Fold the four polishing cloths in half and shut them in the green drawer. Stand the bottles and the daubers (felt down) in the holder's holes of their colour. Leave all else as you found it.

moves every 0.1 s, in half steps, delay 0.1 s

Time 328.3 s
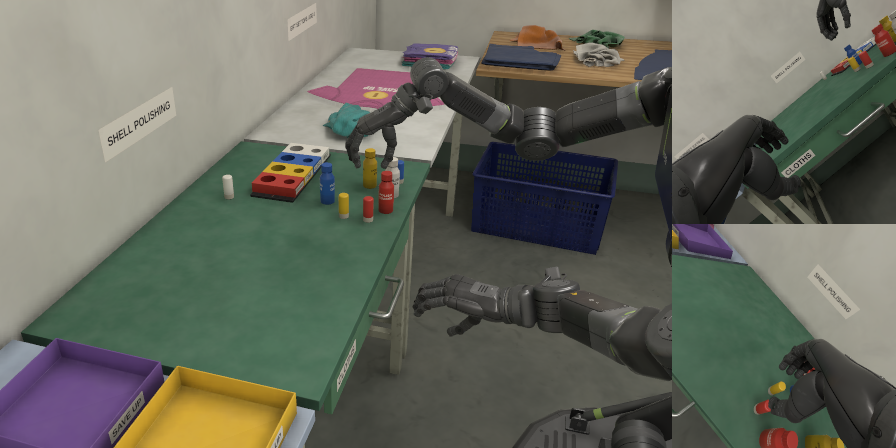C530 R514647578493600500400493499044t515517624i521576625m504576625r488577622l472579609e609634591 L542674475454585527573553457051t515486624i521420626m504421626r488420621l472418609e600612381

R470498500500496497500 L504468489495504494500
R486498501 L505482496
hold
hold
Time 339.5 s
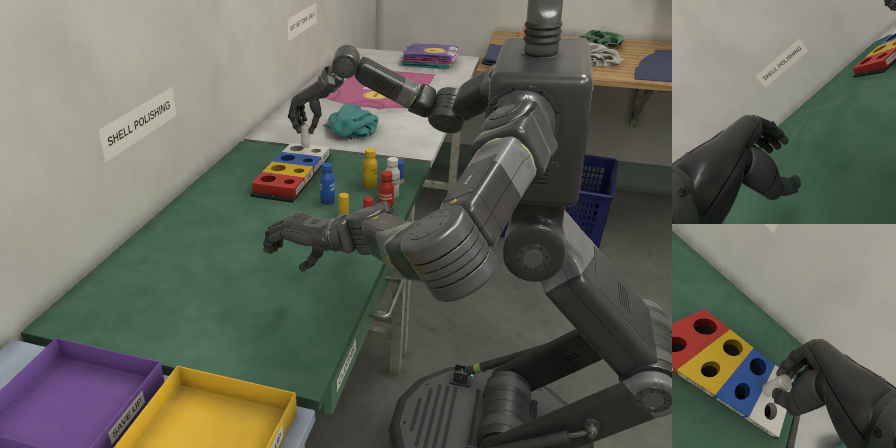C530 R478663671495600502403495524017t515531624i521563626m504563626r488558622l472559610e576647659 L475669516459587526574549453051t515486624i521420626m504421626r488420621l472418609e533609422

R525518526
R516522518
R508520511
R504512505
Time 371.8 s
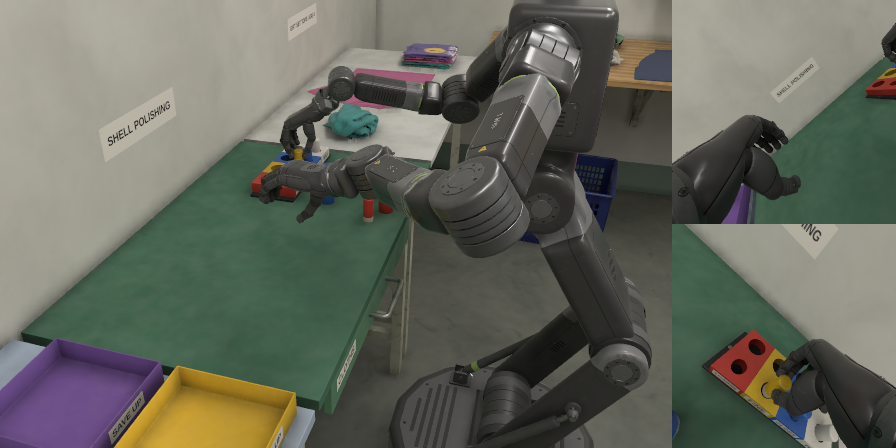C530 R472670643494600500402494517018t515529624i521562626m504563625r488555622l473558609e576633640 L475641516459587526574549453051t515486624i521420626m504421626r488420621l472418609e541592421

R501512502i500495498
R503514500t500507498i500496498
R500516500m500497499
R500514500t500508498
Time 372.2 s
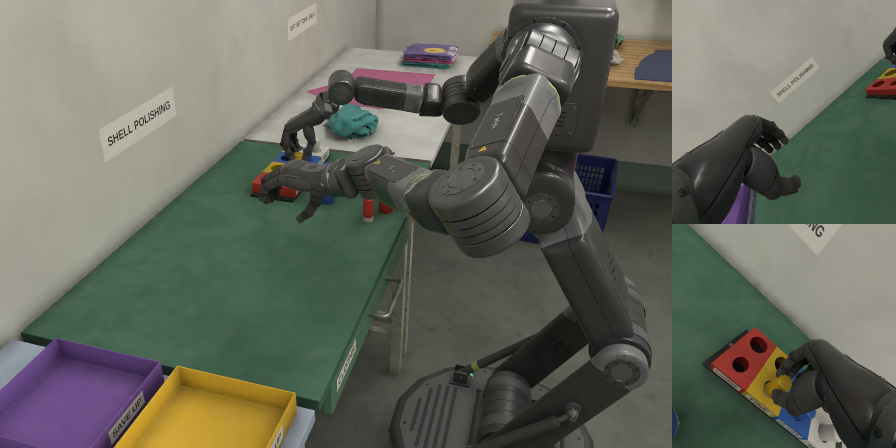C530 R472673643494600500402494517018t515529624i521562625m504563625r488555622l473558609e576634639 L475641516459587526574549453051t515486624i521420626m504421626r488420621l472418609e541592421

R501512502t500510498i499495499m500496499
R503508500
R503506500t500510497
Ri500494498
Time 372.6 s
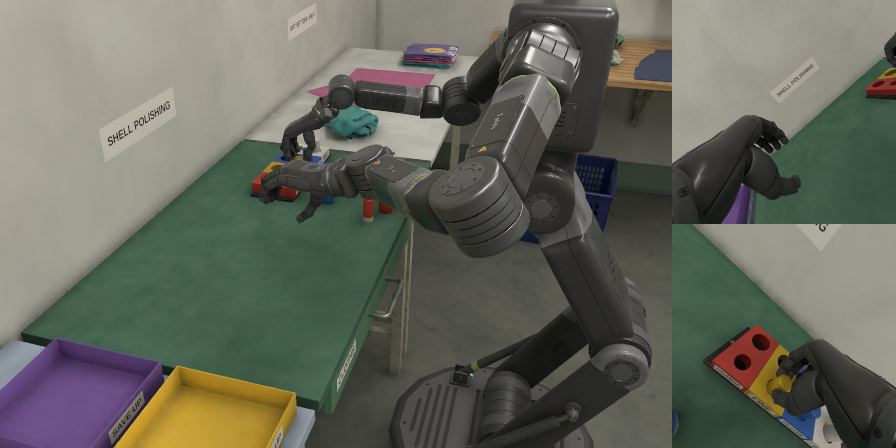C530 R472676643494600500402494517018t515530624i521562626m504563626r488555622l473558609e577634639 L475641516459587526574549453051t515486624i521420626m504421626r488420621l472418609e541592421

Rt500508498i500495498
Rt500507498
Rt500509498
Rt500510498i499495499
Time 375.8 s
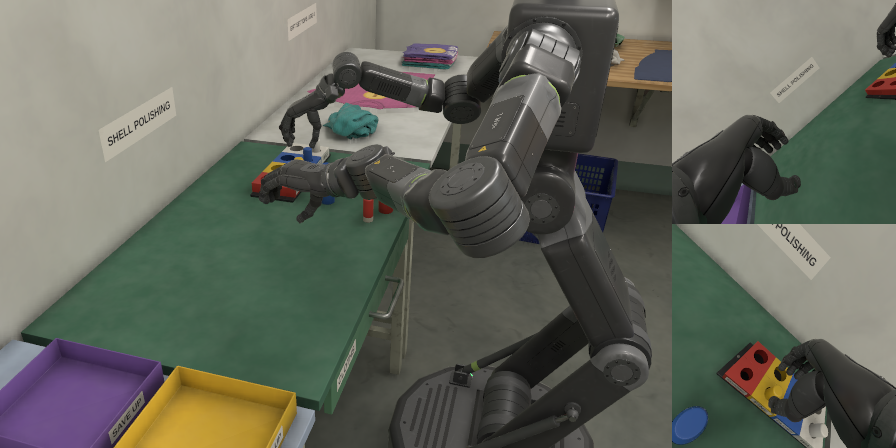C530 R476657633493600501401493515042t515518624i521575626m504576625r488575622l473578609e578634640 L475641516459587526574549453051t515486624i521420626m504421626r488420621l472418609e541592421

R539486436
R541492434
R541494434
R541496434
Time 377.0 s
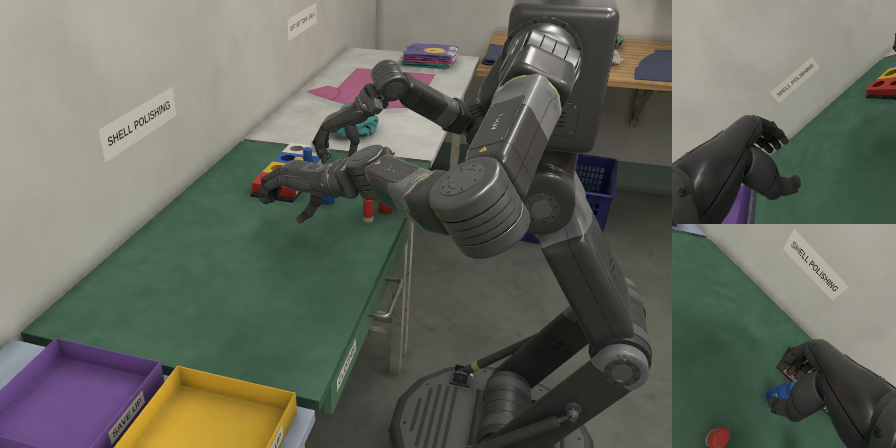C530 R500655596493600501401493514042t515518624i521575626m504576625r488575622l473578609e590645627 L475641516459587526574549453051t515486624i521420626m504421626r488420621l472418609e541592421

R563530468e554516489
R560534470500504500500e556514488
R549538479500504500500
R535540486
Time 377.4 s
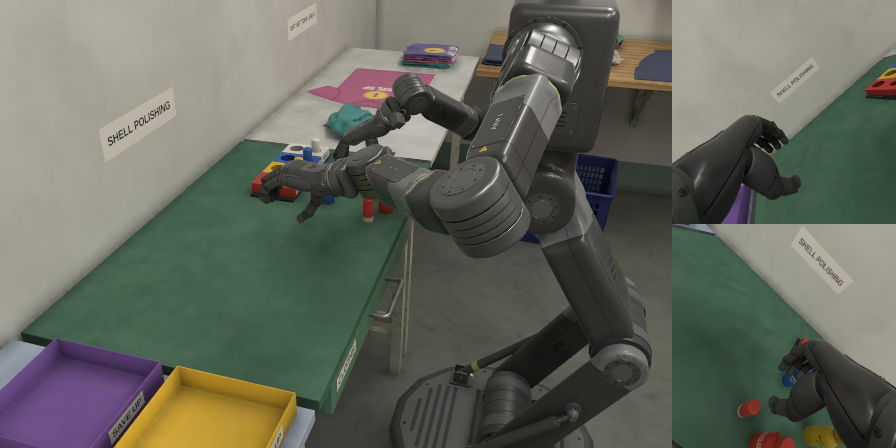C530 R512661590493600502402492517042t515518624i521575626m504576625r488575622l473578609e600648625 L475641516458587526574549453051t515486624i521420626m504421626r488420621l472418609e541592421

R522536496500502500500
R513532500500502500500
R506528501
R501526502
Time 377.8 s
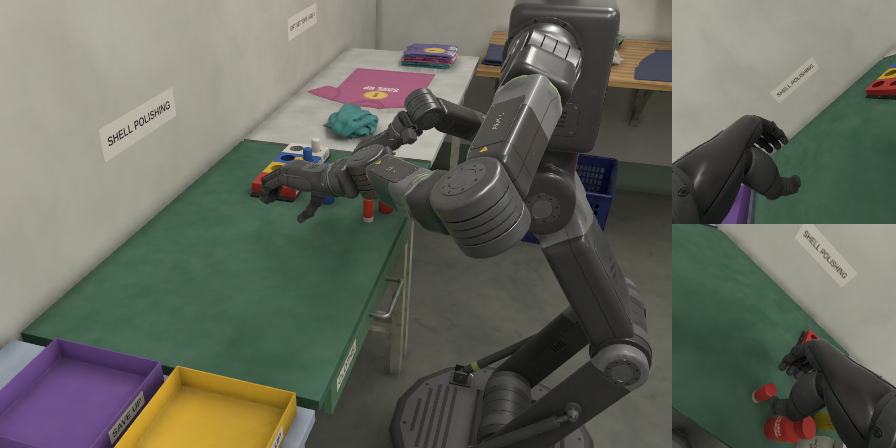C530 R516668588493600502402493519042t515518624i521575626m504576625r488575622l473578609e606649624 L475641516458587526574549453051t515486624i521420626m504421626r488420621l472418609e541592421

R500528503
R500530503
R500528503
R500524503
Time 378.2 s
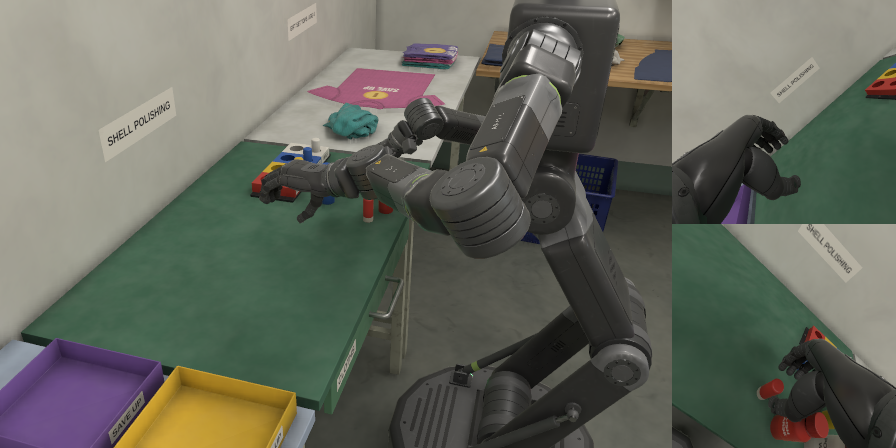C530 R516674588493600502402493519042t515518624i521575626m504576625r488575622l473578609e608649624 L475641516458587526574549453051t515486624i521420626m504421626r488420621l472418609e541592421

R500520503
R500516500
hold
hold
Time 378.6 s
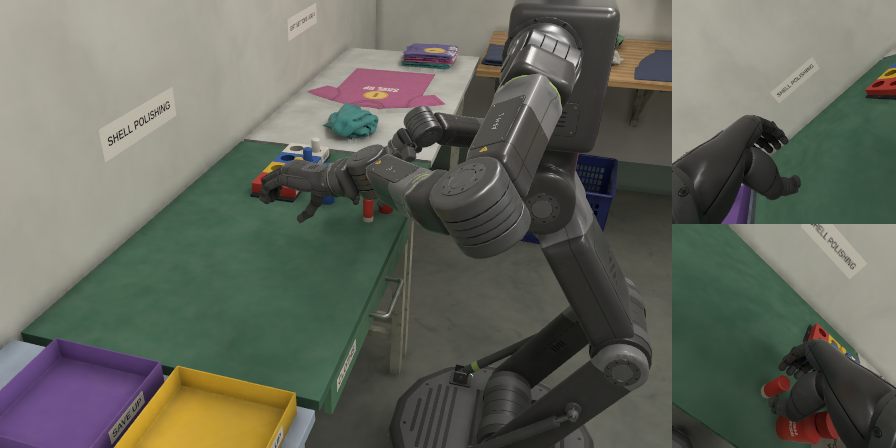C530 R516678588493600502402493519042t515518624i521575626m504576625r488575622l473578609e609649624 L475641516458587526574549453051t515486624i521420626m504421626r488420621l472418609e541592421

R500500503
hold
R500500503
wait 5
R497500502
hold
hold
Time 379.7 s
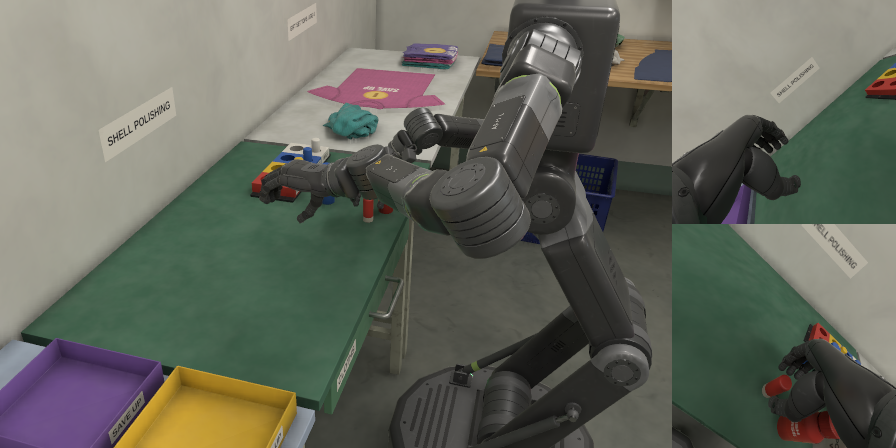C530 R516678588493600502402493519042t515518624i521575626m504576625r488575622l473578609e609649624 L475641516458587526574549453051t515486624i521420626m504421626r488420621l472418609e541592421

R501498502
hold
Rt500506500i500493500m500495500r500494500l500495500
Rt500512500i500487500m500489500r500488500l500489500
Rt500513500m500488500r500488500l500489500
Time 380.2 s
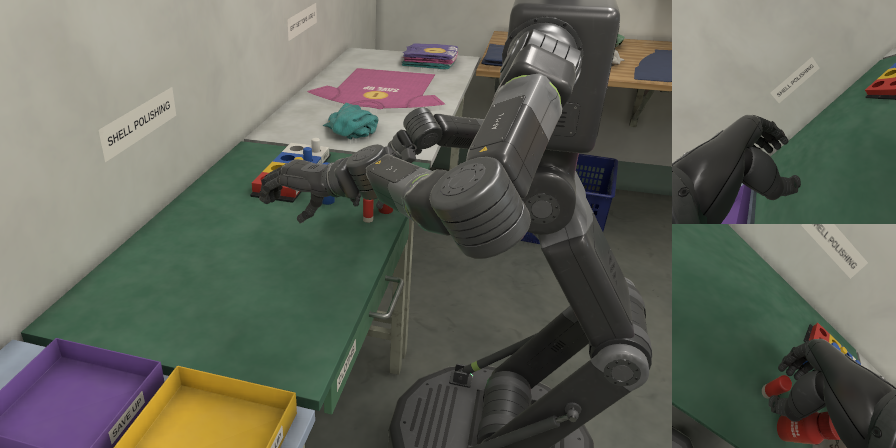C530 R516678588493600502402493519031t515523625i521569626m504571625r488570622l473573609e609649624 L475641516458587526574549453051t515486624i521420626m504421626r488420621l472418609e541592421

Rt500505500m500495500r500494500
Rt500504500i500497499m500495500r500497500l500495500
Rt500503499i499496499m500500499r500495500l500493500
Rt501508497i499495498m500499499
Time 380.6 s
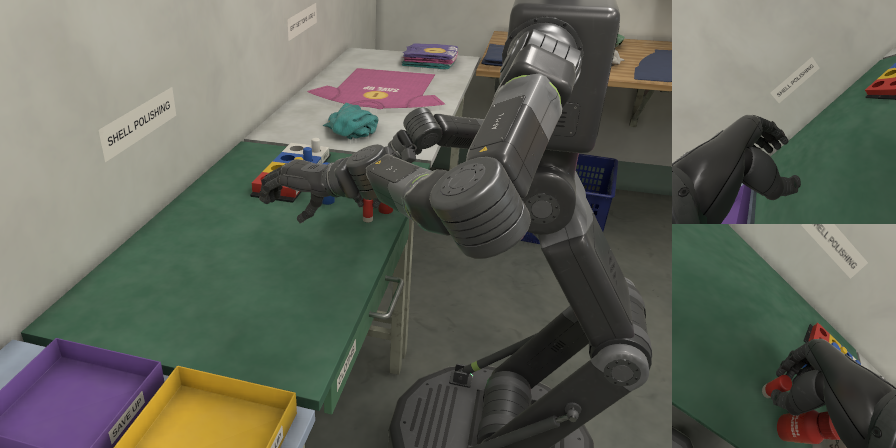C530 R516678588493600502402493519019t515529625i521562626m504564625r488562622l473564609e609649624 L475641516458587526574549453051t515486624i521420626m504421626r488420621l472418609e541592421

Rt501513496i499493498m500499499
Rt501512496m501498499
Rt500508498m501497499r500499500
Ri500493498
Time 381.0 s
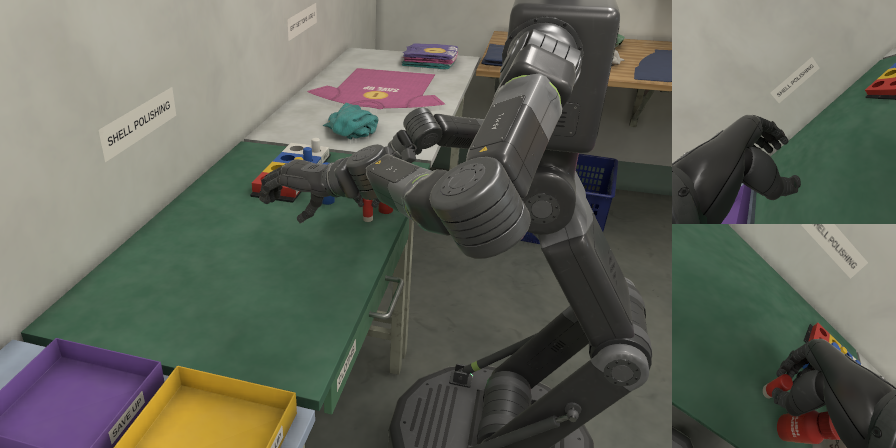C530 R516678588493600502402493519018t515531624i521562626m504565625r488558622l473560609e609649624 L475641516458587526574549453051t515486624i521420626m504421626r488420621l472418609e541592421

hold
hold
hold
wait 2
R498488501
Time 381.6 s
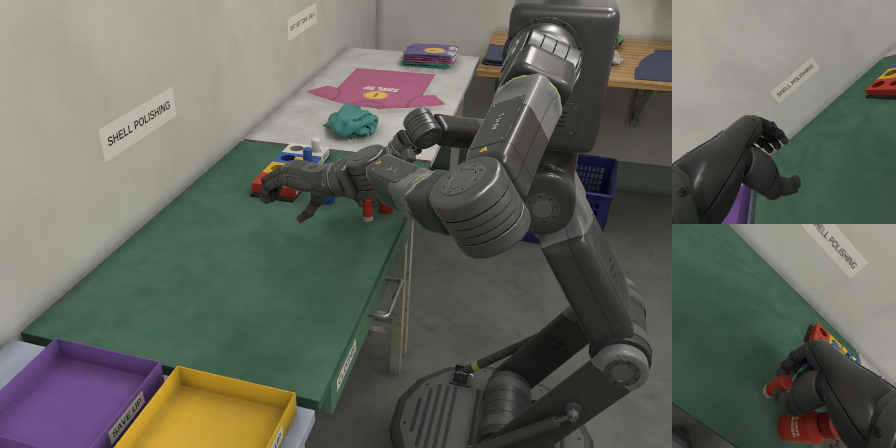C530 R516678588493600502402493519018t515530624i521562625m504565625r488558622l473560609e609649624 L475641516458587526574549453051t515486624i521420626m504421626r488420621l472418609e541592421

R497476500
R493462500500500503500
R488458501
R474454505501498502500
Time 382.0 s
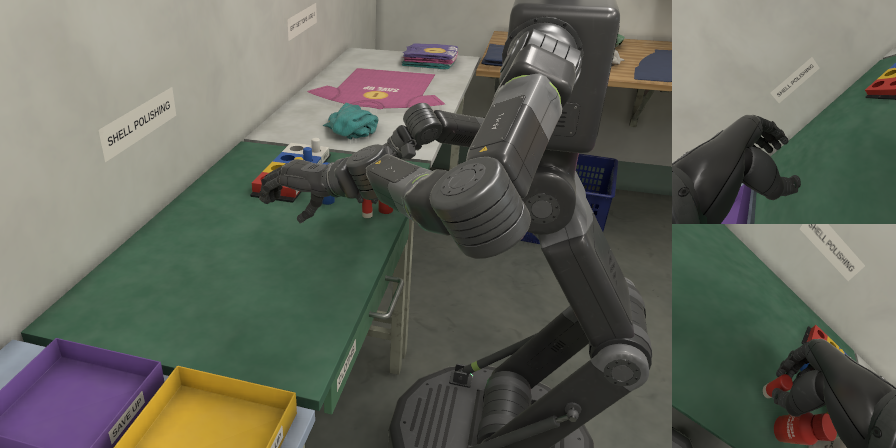C530 R515673588492600502402492519018t515530624i521562625m504565625r488558622l473560609e607649623 L475641516458587526574549453051t515486624i521420626m504421626r488420621l472418609e541592421

R460456507501494502500
R452460509500492500500
R450462510500492500500
R448462511500494500500e440486510
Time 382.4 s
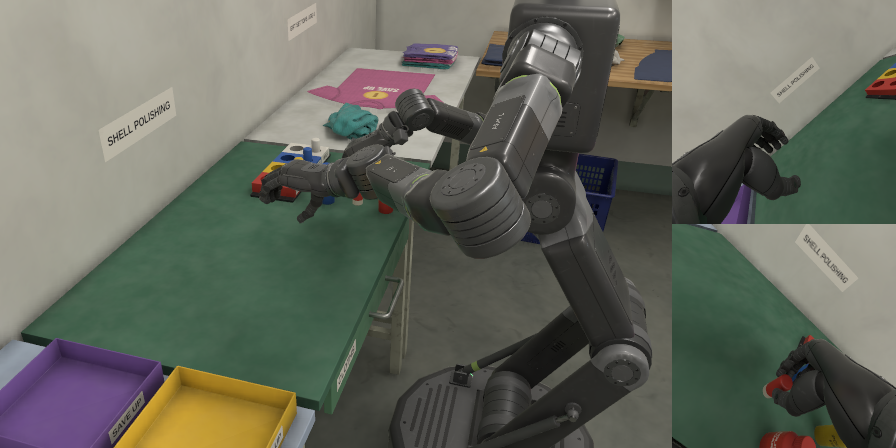C530 R507665589491600502402491515018t515530624i521562625m504565625r488558622l473560609e597648624 L475641516458587526574549453051t515486624i521420626m504421626r488420621l472418609e541592421

R448464511500494500500t502508498m500497499
R446468515498494501500
R446474518498494501500
R445484523500496500500
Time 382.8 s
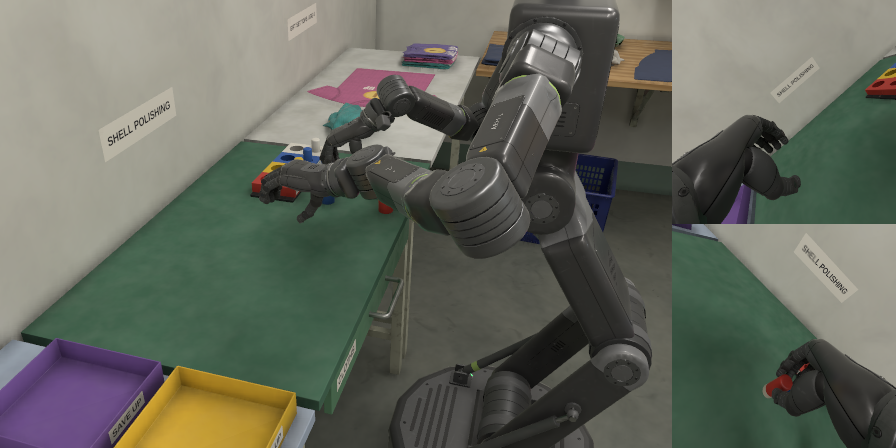C530 R497659591491600501401491511018t516530624i521562625m504564625r488558622l473560609e586645626 L475641516458587526574549453051t515486624i521420626m504421626r488420621l472418609e541592421

R444490529500496500500
R443494530
R444494532498498501500
R444496532500498500500
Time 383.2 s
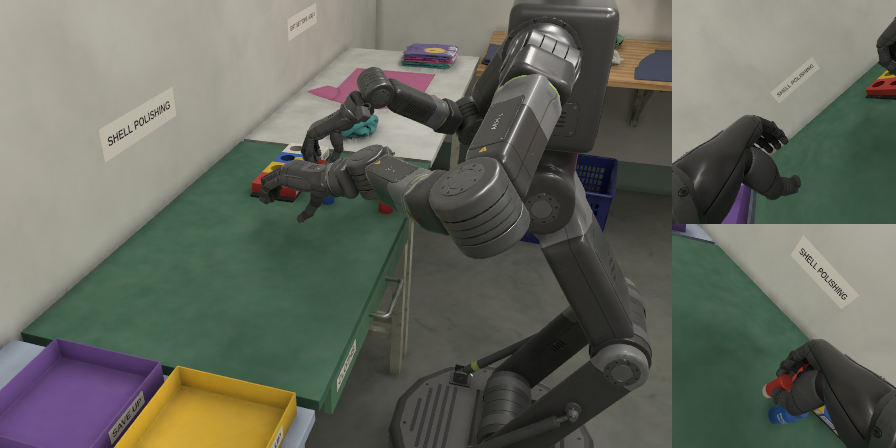C530 R486657596491600501401491509018t516530624i521562625m504564625r488558622l473560609e578641627 L475641516458587526574549453051t515486624i521420626m504421626r488420621l472418609e541592421

R448498534500498500500
R453502540
R461506549
R469512553
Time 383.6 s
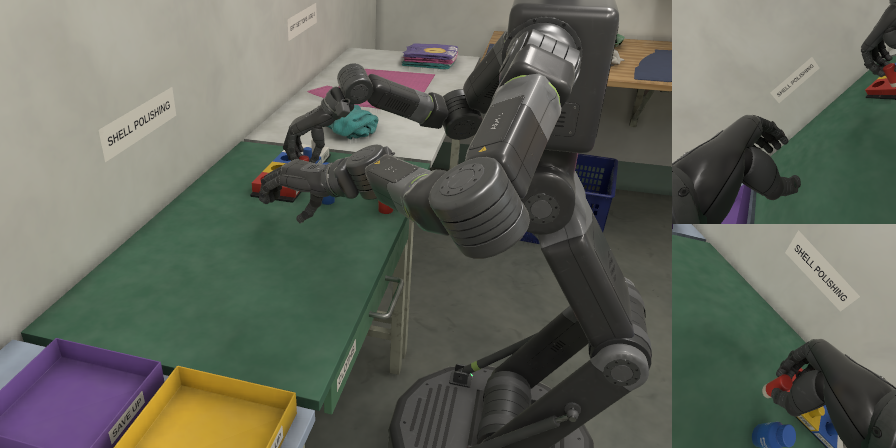C530 R476657603492600501401492508018t516530624i521562625m504564625r488558622l473560609e573638629 L475641516459587526574549453051t515486624i521420626m504421626r488420621l472418609e541592421

R473514555500502503500
R475514556
R473514558501504502500
R475516556
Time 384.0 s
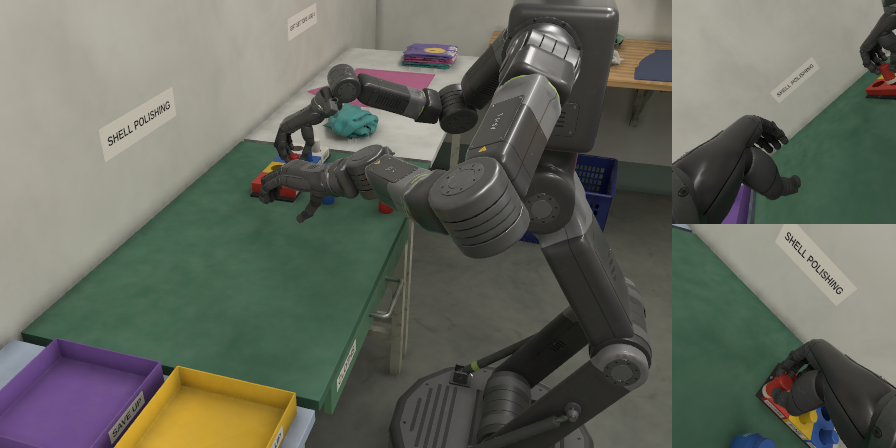C530 R470660614491600501401491509018t516530624i521562625m504564625r488558622l473560609e571635632 L475641516459587526574549453051t515486624i521420626m504421626r488420621l472418609e541592421

R479520553500504500500
R486526545
R494530535
R501528524
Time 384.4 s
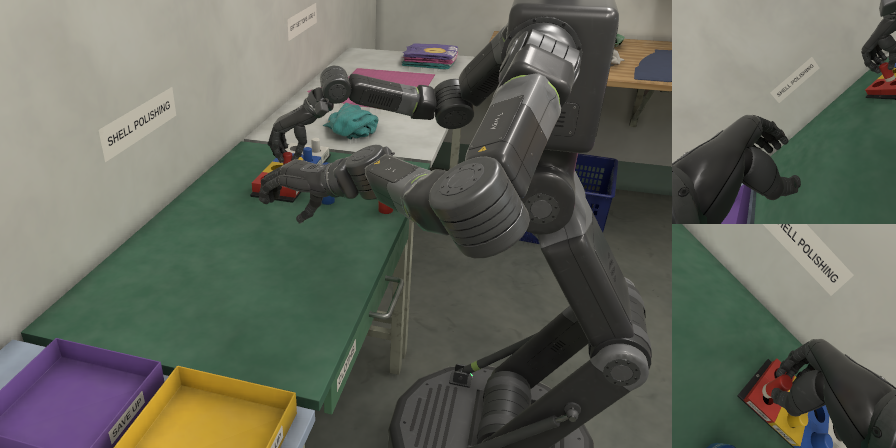C530 R466665623491600501401491511018t516530624i521562625m504564625r488558622l473560609e571634634 L475641516459587526574549453051t515486624i521420626m504421626r488420621l472418609e541591421

R503520518t500508498
R502510509
hold
hold
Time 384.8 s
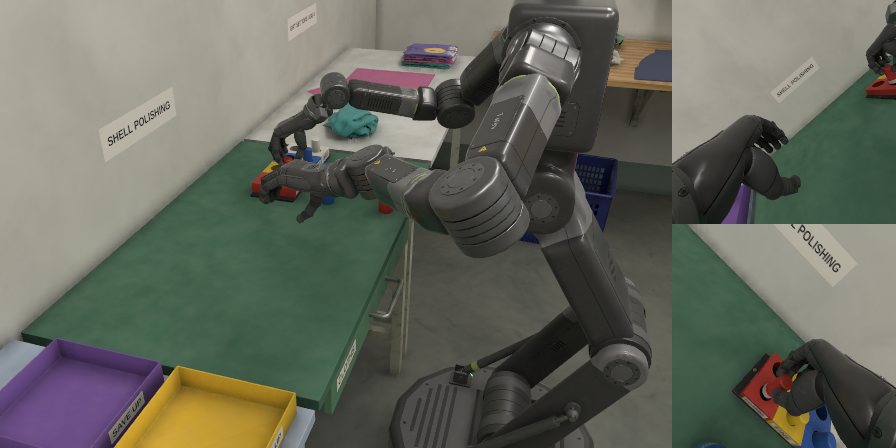C530 R466669626491600501401491511018t516530624i521562625m504564625r488558622l473560609e571634634 L475641516459587526574549453051t515486624i521420626m504421626r488420621l472418609e541591421

R503498500
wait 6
R503498500
hold
hold
hold
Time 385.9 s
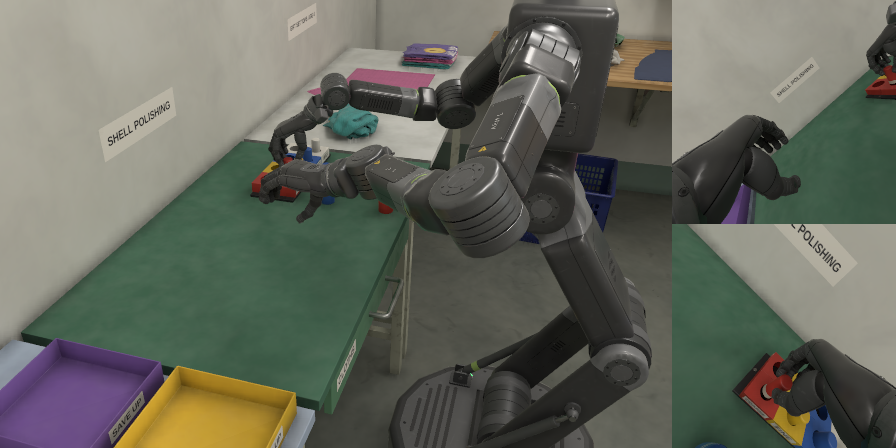C530 R466669626491600501401491511018t515530624i521562625m504564625r488558622l473560609e572634634 L475641516459587526574549453051t515486624i521420626m504421626r488420621l472418609e541591421

hold
R502500503
R502502503
R502504503
R503504500
R503504500
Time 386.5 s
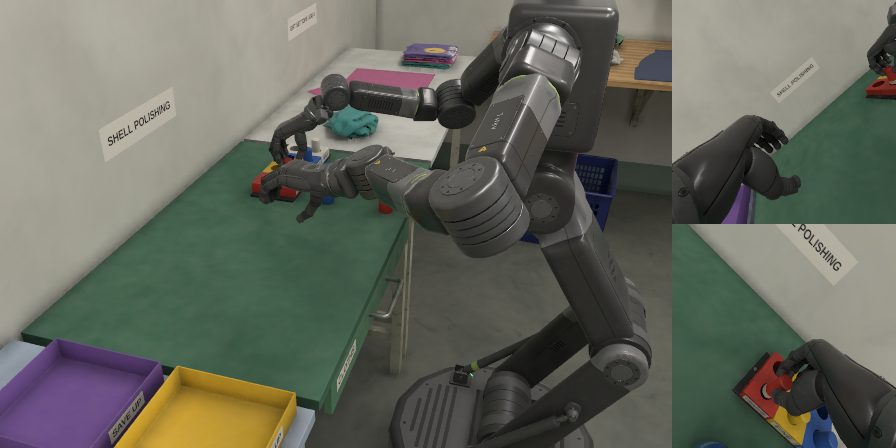C530 R466669626491600501401491511018t515530624i521562625m504564625r488558622l473560609e572634634 L475641516459587526574549453051t515486624i521420626m504421626r488420621l472418609e541591421

R503506500
R501508502
R501512502
R501512502
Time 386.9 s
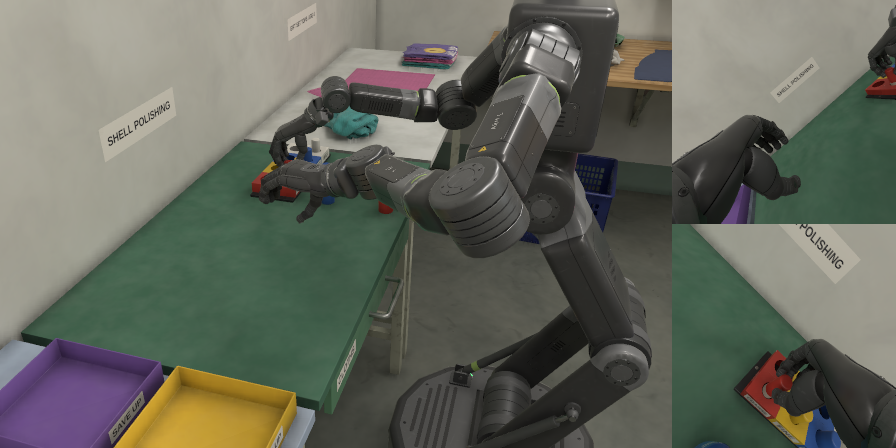C530 R466671626491600501401491511018t515530624i521562625m504564625r488558622l473560609e572635634 L475641516459587526574549453051t515486624i521420626m504421626r488420621l472418609e541591421

R503514500
R503514500
R504514502
R502510503
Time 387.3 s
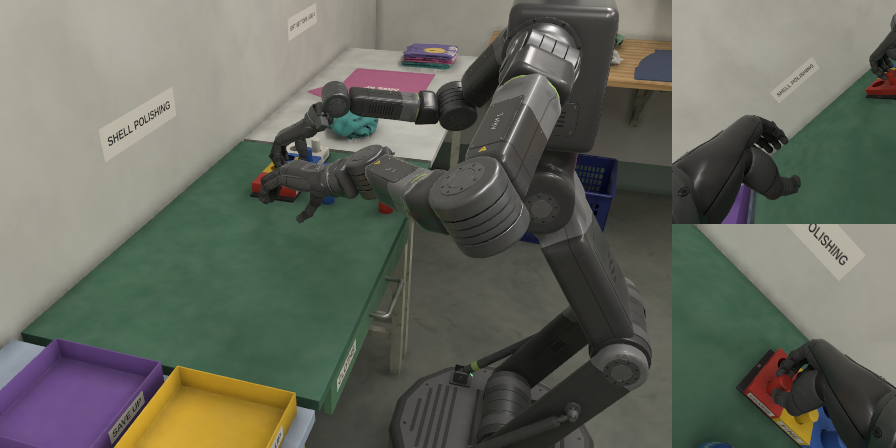C530 R467674626491600501401491511018t515530624i521562625m504564625r488558622l473560609e573635633 L475641516459587526574549453051t515486624i521420626m504421626r488420621l472418609e541591421

R501508502
R501506502
hold
hold
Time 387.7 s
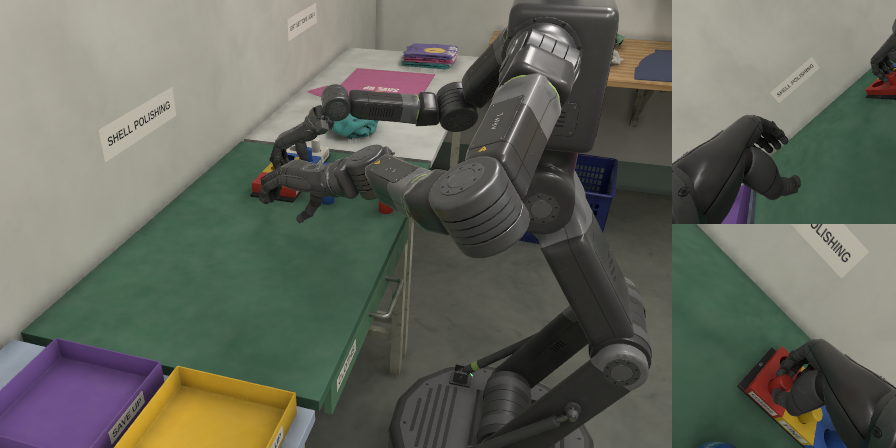C530 R467676626491600501401491511018t515530624i521562625m504564625r488558622l473560609e573636633 L475641516459587526574549453051t515486624i521420626m504421626r488420621l472418609e541591421

hold
Rt500506499i500496499m500498500
Rt500502500i500499500m500499500
Rt500499500i500501500m500501500r500501500l500501500
R501498502i500501500r500502500l500502500
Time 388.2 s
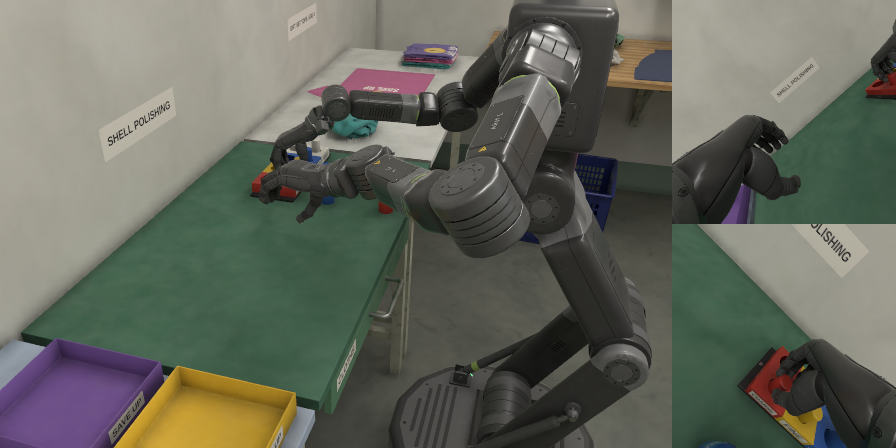C530 R467676626491600501401491511020t515529624i521563626m504565625r488558622l473560609e573636633 L475641516459587526574549453051t515486624i521420626m504421626r488420621l472418609e541591421

Rt500498500i500502500m500502500r500503500l500503500
Rt500498500i500503500m500503500r500503500l500503500
Rt500495500i500507500m500506500r500507500l500507500
Rt500489500i500512500m500511500r500513500l500512501
Rm500508500r500511500l500512500
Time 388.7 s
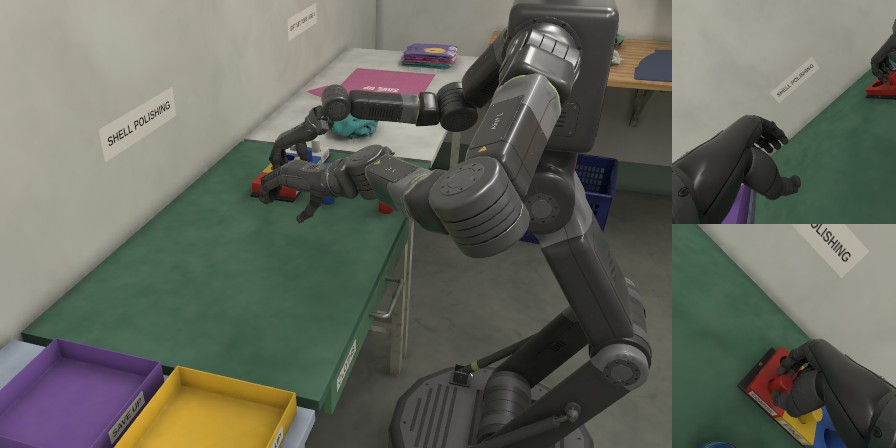C530 R467676626491600501401491511029t515525624i522568626m504570625r488564622l473566609e573636633 L475641516459587526574549453051t515486624i521420626m504421626r488420621l472418609e541591421

Rr500511500l499511499
hold
hold
Rl500501500
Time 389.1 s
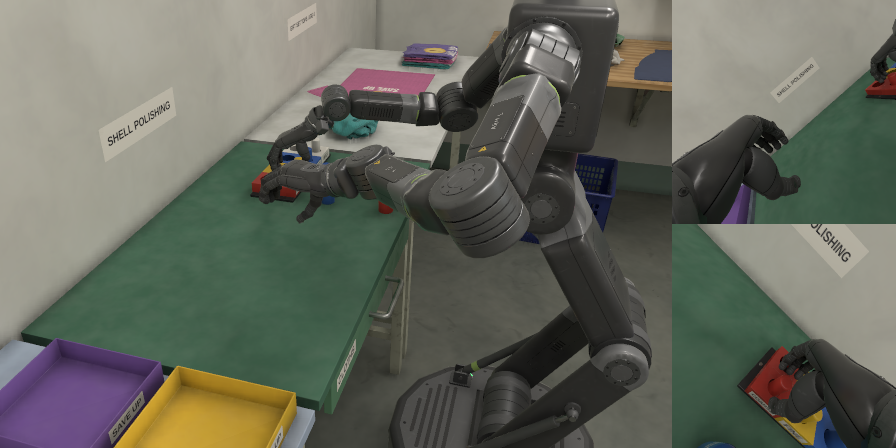C530 R467676626491600501401491511044t515517624i522576626m504576625r488577622l472579609e573636633 L475641516459587526574549453051t515486624i521420626m504421626r488420621l472418609e541591421

hold
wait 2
R501484502
R501470502
R503450500
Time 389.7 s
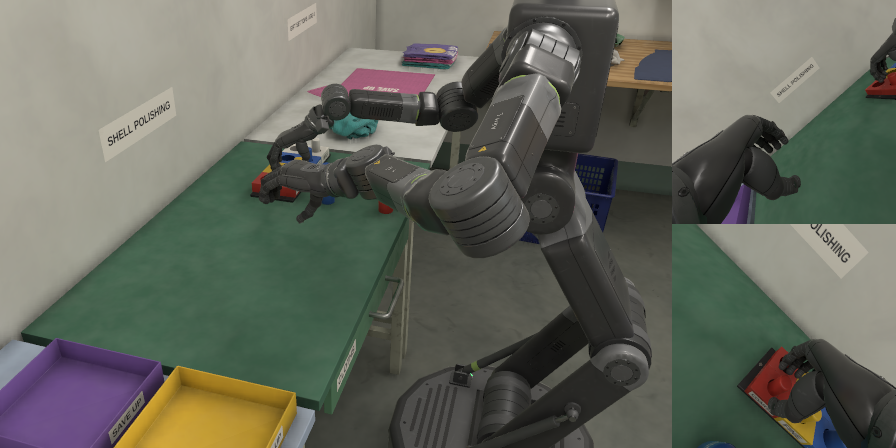C530 R467673626491600501401491511045t515517624i522576626m504576625r488577622l472580609e573635633 L475641516459587526574549453051t515486624i521420626m504421626r488420621l472418609e541591421

R507440500
R520436493
R534440485500500497500
R548450477499502496500
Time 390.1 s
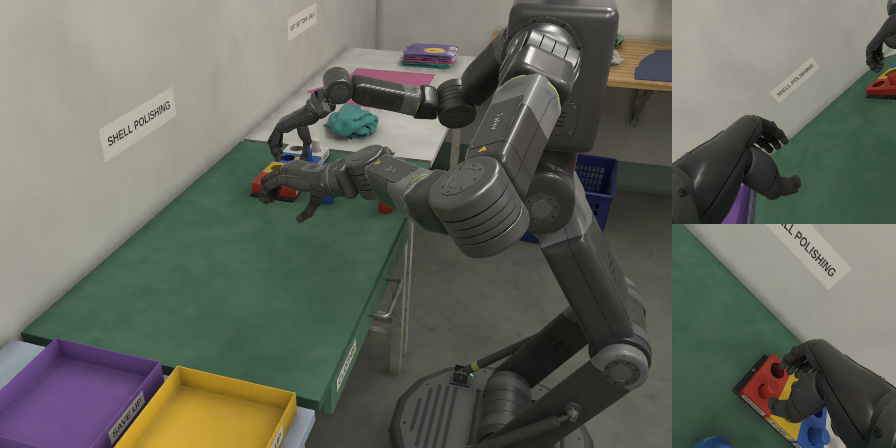C530 R470662624491600501401491511045t515517624i522576626m504576625r488577622l472580609e573634635 L475641516459587526574549453051t515486624i521420626m504421626r488420621l472418609e541591421

R557458473e525506514
R564476469499502496500
R568488467500502497500
R564496469
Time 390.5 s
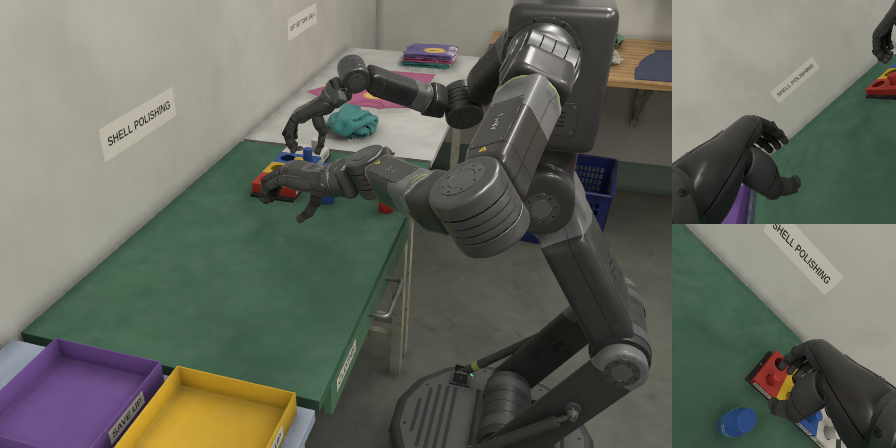C530 R481657618493600501401493513045t515517624i522576626m504576625r488578622l472580609e579637637 L475641516459587526574549453051t515486624i521420626m504421626r488420621l472418609e541592421

R557498473499502498500
R544498479
R532500486
R518508494
